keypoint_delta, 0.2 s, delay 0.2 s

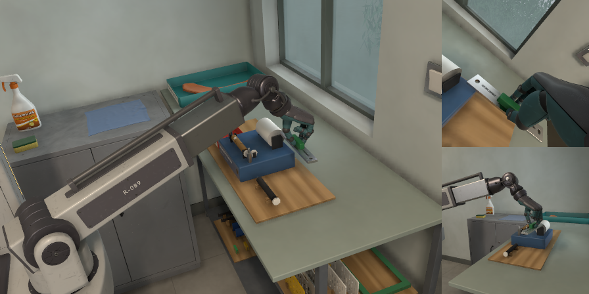R 163 620 1083, -1 100 0, 95 1 32, 11, tips 16 33 122, 24 59 122, 6 58 123, -8 29 64, -17 31 56. Camera 787, -6 49 87, 99 11 0

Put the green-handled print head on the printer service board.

R528574475512501504491500496t500517494i499494498m499488494r500500499l500500500
